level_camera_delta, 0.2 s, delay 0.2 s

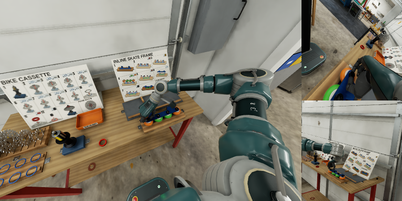R -18 525 317, 0 100 1, -83 1 -56, 6, tips 18 32 106, 18 62 108, 6 44 64, -10 41 57, -21 40 52. Base. Head -23 48. Camera 574, 0 74 67, 100 0 0

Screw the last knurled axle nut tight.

R501500501500569501494t501511495i502488494m500501498r499502498l500501499 B500500500 E501500
